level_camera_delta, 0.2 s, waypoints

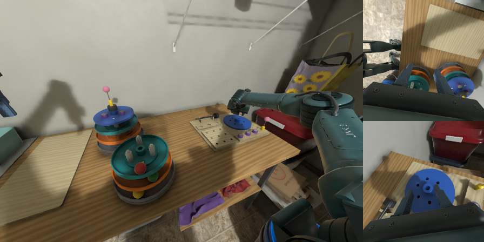R 358 369 680, 36 72 59, 85 1 -53, 52. L -394 133 219, 1 100 0, -37 0 93, 54. Base. Camera 464, 0 54 84, 100 0 0

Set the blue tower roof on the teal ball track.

R517512517502503500500 L500500500
